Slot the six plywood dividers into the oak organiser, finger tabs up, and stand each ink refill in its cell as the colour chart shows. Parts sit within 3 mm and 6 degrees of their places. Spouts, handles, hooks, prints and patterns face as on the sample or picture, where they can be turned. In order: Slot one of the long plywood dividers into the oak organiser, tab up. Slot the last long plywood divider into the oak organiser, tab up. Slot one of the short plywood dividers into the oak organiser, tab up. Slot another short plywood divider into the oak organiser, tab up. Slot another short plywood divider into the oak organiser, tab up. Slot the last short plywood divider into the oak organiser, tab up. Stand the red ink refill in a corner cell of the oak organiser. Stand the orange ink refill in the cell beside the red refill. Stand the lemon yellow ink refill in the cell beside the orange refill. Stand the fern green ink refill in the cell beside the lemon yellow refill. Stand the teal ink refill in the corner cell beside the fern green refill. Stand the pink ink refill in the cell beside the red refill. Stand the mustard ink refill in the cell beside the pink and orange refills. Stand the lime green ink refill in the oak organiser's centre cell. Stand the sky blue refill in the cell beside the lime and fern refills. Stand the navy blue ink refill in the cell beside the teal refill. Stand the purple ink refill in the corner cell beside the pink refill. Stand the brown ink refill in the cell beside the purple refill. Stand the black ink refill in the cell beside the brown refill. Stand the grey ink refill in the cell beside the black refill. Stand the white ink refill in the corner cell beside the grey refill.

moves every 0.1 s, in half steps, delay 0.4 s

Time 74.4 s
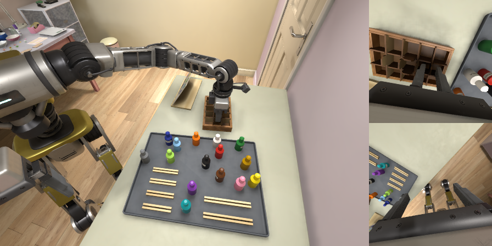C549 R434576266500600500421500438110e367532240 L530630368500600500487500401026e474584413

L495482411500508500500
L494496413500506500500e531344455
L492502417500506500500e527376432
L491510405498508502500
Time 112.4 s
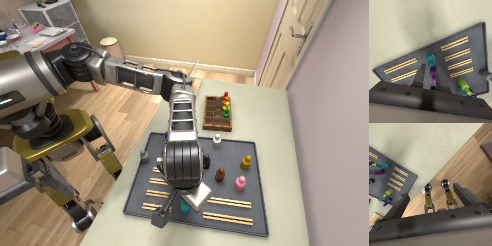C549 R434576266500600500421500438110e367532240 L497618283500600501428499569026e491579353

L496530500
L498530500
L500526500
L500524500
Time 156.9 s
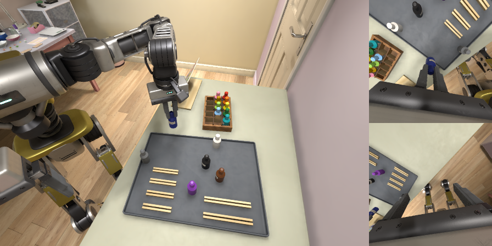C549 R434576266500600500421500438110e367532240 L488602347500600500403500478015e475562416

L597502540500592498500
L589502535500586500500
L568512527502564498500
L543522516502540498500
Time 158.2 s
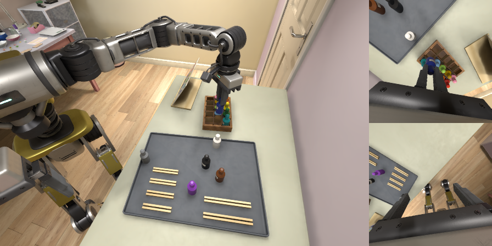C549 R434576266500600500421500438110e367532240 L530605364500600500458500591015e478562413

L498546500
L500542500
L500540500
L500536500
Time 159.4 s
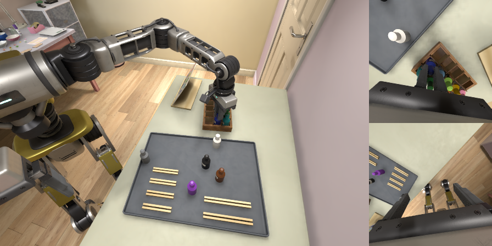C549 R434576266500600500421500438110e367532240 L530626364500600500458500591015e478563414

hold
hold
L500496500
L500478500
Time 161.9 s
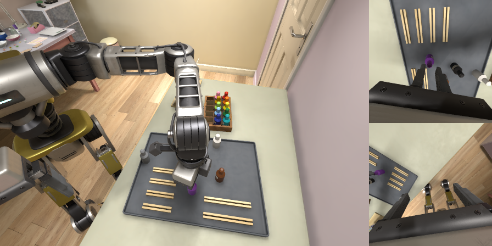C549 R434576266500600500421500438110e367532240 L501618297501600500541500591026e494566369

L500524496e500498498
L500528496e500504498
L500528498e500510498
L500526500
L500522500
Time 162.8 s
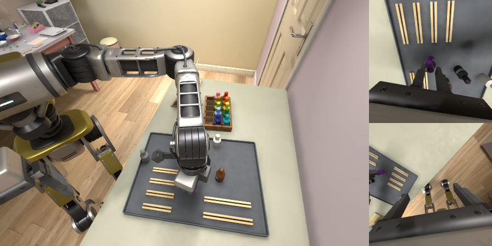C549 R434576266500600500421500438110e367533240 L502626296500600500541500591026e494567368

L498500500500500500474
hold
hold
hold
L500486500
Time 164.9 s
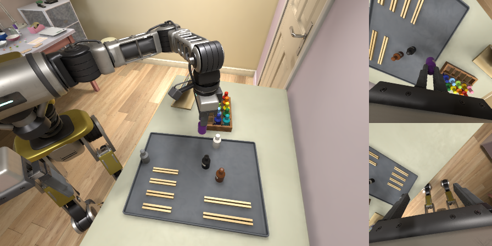C549 R434576266500600500421500438110e367533240 L512602341500600500483500598015e485563403

L527498617502454498500e456514540
L527500617500454500500
L527502617500456500500e463496531
L523506599502464500500e469488525
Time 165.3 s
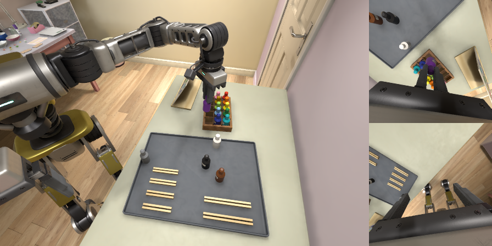C549 R434577266500600500421500438110e367533240 L518602368500600500450500587015e473564419

L515516568502474500500e481492514
L508518537502486498500
L505510515500494498500
hold
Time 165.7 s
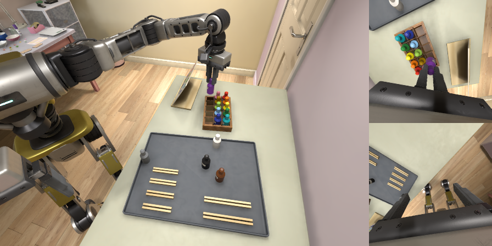C549 R434576266500600500421500438110e367533240 L524603393500600500424500565015e464566427

hold
hold
hold
hold
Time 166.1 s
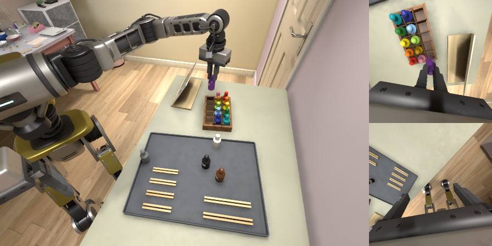C549 R434576266500600500421500438110e367533240 L526605400500600500418500557015e461565429

L500500496
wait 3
L500520500e495488506
L500540498e493488505
L498546498e495496506
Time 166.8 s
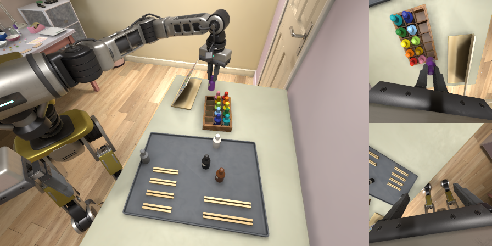C549 R434576266500600500421500438110e367533240 L526605400500600500418500557015e461565429

L500544500500502500500e498502504
L500542502e498504502
L500540502
L500534500
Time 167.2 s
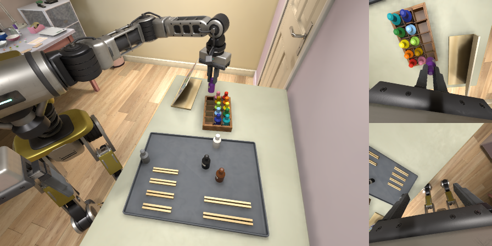C549 R434576266500600500421500438110e367532240 L526610399500600501418500558015e460563429

L500530498
L500528498
L500522500
L500512500
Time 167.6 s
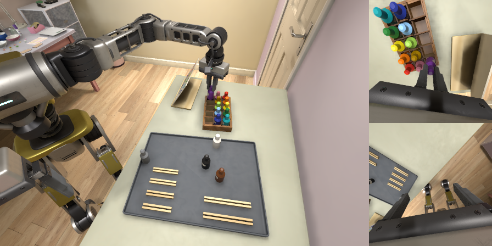C549 R434576266500600500421500438110e367533240 L526619399500600501419500558015e460564430

hold
hold
hold
L500498500500500500511
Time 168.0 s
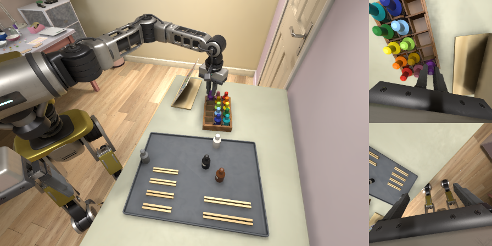C549 R434576266500600500421500438110e367533240 L526625399500600501419500558015e460564429

hold
L500500500
hold
L500488500
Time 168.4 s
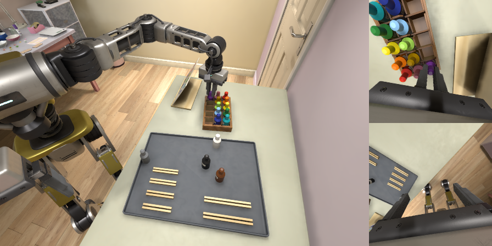C549 R434576266500600500421500438110e367533240 L526626399500600501419500558017e460564429

L500466498
L498454476
L498460438500504500500
L499476405500506500500
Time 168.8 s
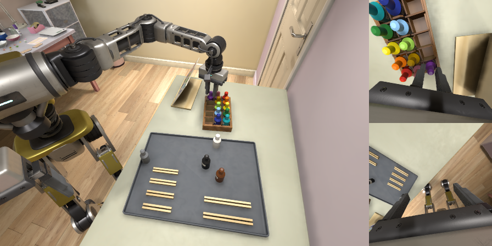C549 R434576266500600500421500438110e367533240 L526625399500600501419500558025e460564429

L501492390500508500500
L499500383500508502500
L497504381500508502500
L498504381500508500500
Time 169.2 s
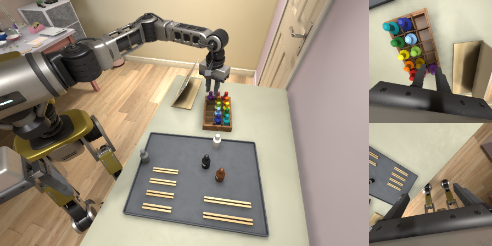C549 R434576266500600500421500438110e367533240 L525617390500600500420500560025e462563428

L499504381498508498500
L499502381498508500500e551498429
Re500496498 L499502381500508500500e550492420
L498504381500508500500
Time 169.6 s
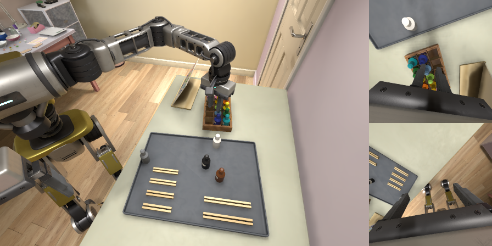C549 R434576266500600500421500438110e367533240 L525617365500600501423499564025e474563418

L499502381498508500500
L497504383498508500500
L499502385498508500500
L500502401500508500500
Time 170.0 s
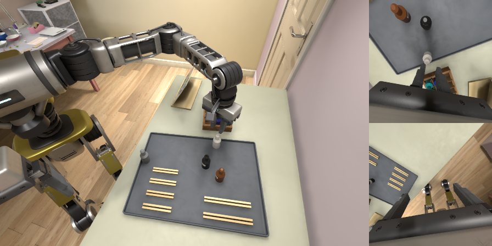C549 R434576266500600500421500438110e367532240 L525617339500600501428499569025e485563402

L499502428500506500500
L498502458
L500500484
hold
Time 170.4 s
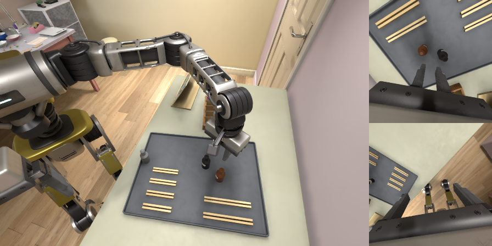C549 R434576266500600500421500438110e367532240 L524618313500600500432500573025e493563381

hold
hold
hold
hold
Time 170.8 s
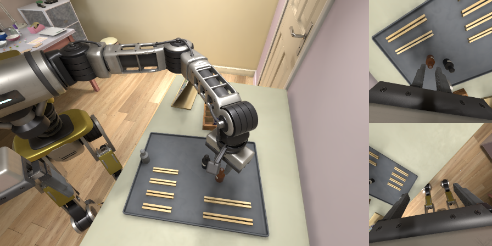C549 R434576266500600500421500438110e367532240 L524618306500600500433499574025e494563371

L500500502
hold
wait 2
L502512502
L504526504
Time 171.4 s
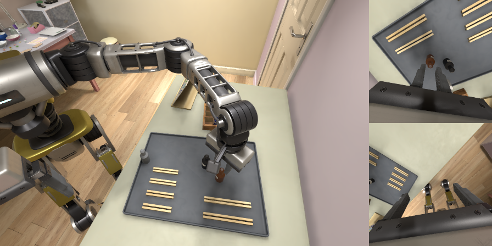C549 R434576266500600500421500438110e367532240 L524618306500600500433500574025e494563371

L502532502
L500530500
L500526500
L500522500
L500514500
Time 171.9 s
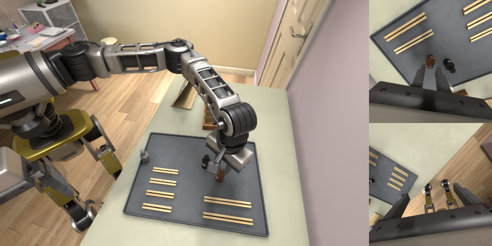C549 R434576266500600500421500438110e367532240 L525620306500600500433500574025e494564372

hold
hold
L500498500500500500474
hold
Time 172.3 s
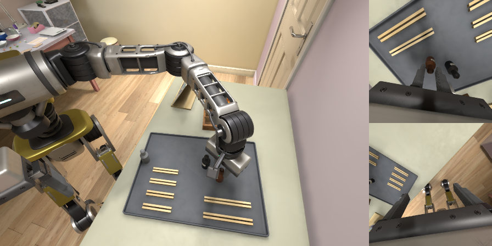C549 R434576266500600500421500438110e367532240 L525626306500600500433500574025e494566371

hold
hold
L500496500
L500478500
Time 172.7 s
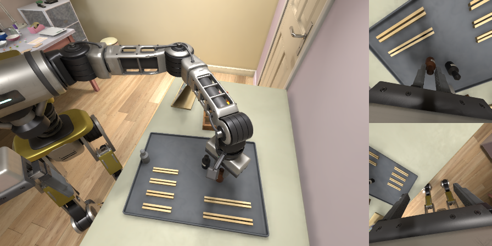C549 R434576266500600500421500438110e367532240 L525627306500600500433500574015e494566371

L500454500
L500430500
L500416504
L500414522500502500500
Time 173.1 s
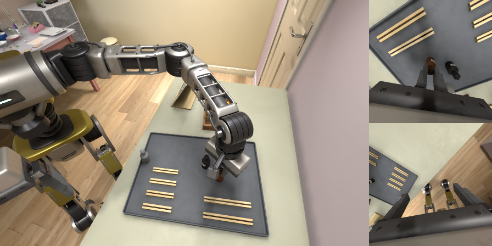C549 R434576266500600500421500438110e367532240 L525626306500600500433499574015e494566371

L500426546e494470540
L501456576
L500484602
L501498615
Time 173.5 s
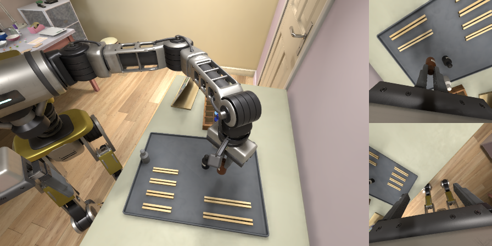C549 R434576266500600500421500438110e367532240 L525610307500600500433500575015e494562372

L501500615
L499500614502502500500
L499500614
L499500614
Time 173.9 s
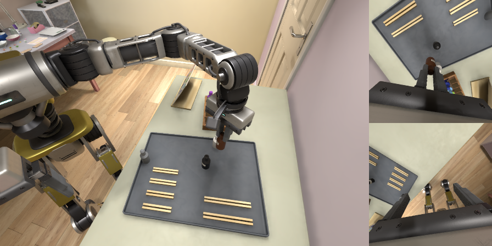C549 R434576266500600500421500438110e367532240 L525602326500600500434500575015e491559386

L501498615
L501498615
L499500614500502502500
L499500612
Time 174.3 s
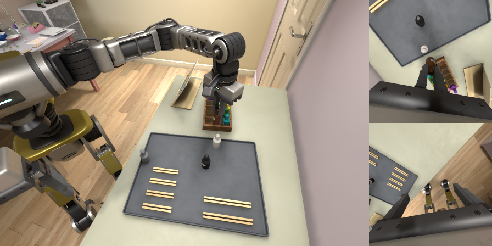C549 R434576266500600500421500438110e367532240 L525602351500600500435500576015e483562405

L500502606
L500512578e465512527
L499520548502500500500
L500514522
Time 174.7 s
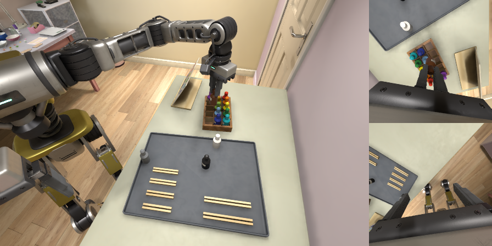C549 R434576266500600500421500438110e367532240 L525602376499600500435500576015e472564420

hold
hold
L500500498
hold
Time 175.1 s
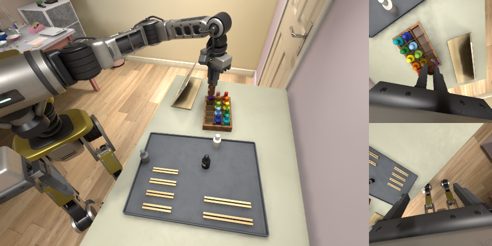C549 R434576266500600500421500438110e367532240 L525605391499600500435499576015e464566426

hold
L500500498
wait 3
L500522500
L500542500500498500500
L498548500
L498544500
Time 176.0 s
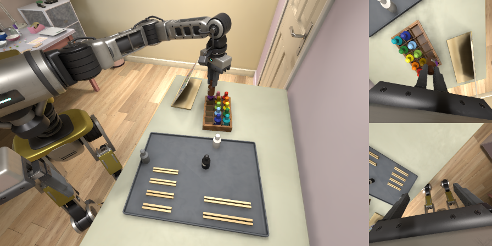C549 R434576266500600500421500438110e367532240 L525605391499600501435499576015e464566427

L500542500
L502540500
L500536502e500506500
L500532500e496510502
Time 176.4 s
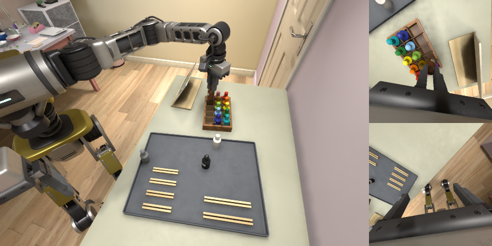C549 R434576266500600500421500438110e367532240 L524612391499600501435499576015e463566427

L500526500e500504500
L500522500
L500512500
hold
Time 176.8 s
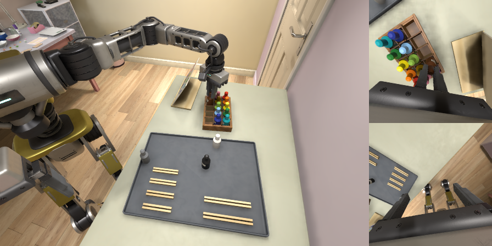C549 R434577266500600500421500438110e367532240 L524621391499600501435499576015e463566428

L500500500
hold
L500500500500500500511
hold
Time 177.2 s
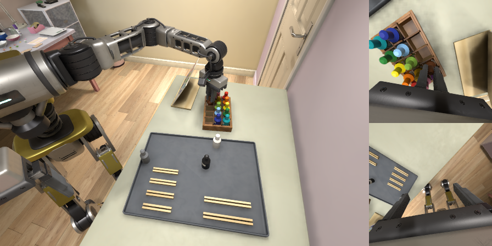C549 R434576266500600500421500438110e367532240 L524626391499600501435499576015e463567428

hold
hold
L500496500
L500480500
L499460494
